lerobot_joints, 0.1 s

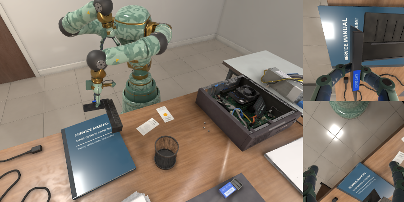R joints 113 10 -66 92 106 -115 -1, 356 32 261, 0 0 -100, 0 100 0, 83, tips 0 -50 96, 0 49 97. L joints 114 18 -102 56 103 -77 -98, 579 78 155, 23 -13 -97, 70 71 7, 0, tips 0 5 96, 0 -3 96. Torso joints 234. Camera 924 422 589, -68 -25 -69, -34 94 0
{"right_j1.pos": 113.2, "right_j2.pos": 10.2, "right_j3.pos": -66.1, "right_j4.pos": 92.5, "right_j5.pos": 106.3, "right_j6.pos": -115.1, "right_j7.pos": -1.2, "right_grip.pos": 100, "right_thumb_x.pos": 0.0, "right_thumb_y.pos": -49.5, "right_thumb_z.pos": 96.4, "right_index_x.pos": 0.0, "right_index_y.pos": 49.0, "right_index_z.pos": 96.9, "left_j1.pos": 113.9, "left_j2.pos": 18.0, "left_j3.pos": -101.8, "left_j4.pos": 55.5, "left_j5.pos": 103.4, "left_j6.pos": -76.8, "left_j7.pos": -98.2, "left_grip.pos": 0, "left_thumb_x.pos": 0.0, "left_thumb_y.pos": 5.0, "left_thumb_z.pos": 95.8, "left_index_x.pos": 0.0, "left_index_y.pos": -2.6, "left_index_z.pos": 95.8, "t1.pos": 233.8}

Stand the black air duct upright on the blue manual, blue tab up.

{"right_j1.pos": 113.3, "right_j2.pos": 10.1, "right_j3.pos": -66.0, "right_j4.pos": 92.4, "right_j5.pos": 106.4, "right_j6.pos": -115.1, "right_j7.pos": -1.2, "right_grip.pos": 100, "right_thumb_x.pos": 0.0, "right_thumb_y.pos": -49.5, "right_thumb_z.pos": 96.5, "right_index_x.pos": 0.0, "right_index_y.pos": 49.0, "right_index_z.pos": 96.9, "left_j1.pos": 109.5, "left_j2.pos": 14.3, "left_j3.pos": -103.6, "left_j4.pos": 53.5, "left_j5.pos": 104.1, "left_j6.pos": -71.3, "left_j7.pos": -105.0, "left_grip.pos": 0, "left_thumb_x.pos": 0.0, "left_thumb_y.pos": -10.6, "left_thumb_z.pos": 86.4, "left_index_x.pos": 0.0, "left_index_y.pos": 18.4, "left_index_z.pos": 81.9, "t1.pos": 233.2}
